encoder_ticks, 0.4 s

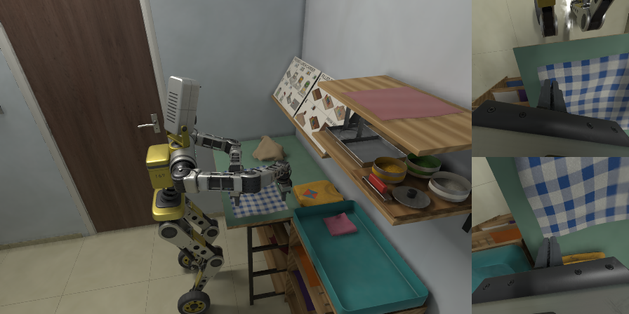R joints 94 24 -110 73 96 -71 48, 547 -138 848, 7 0 -100, 1 100 0, 2. L joints 72 -9 -86 93 73 -97 80, 295 -130 856, 0 0 -100, 35 94 0, 3. Torso joints 369. Base. Camera 147 -1209 1826, 12 84 -53, 98 -17 -5
3118,2321,794,2877,3143,1243,2597,2,2869,1944,1068,3103,2875,943,2955,3,369,0,0,2048

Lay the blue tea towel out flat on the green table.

3082,2304,795,2840,3145,1250,2579,6,2837,1928,1033,3055,2841,981,2933,6,368,0,0,2048
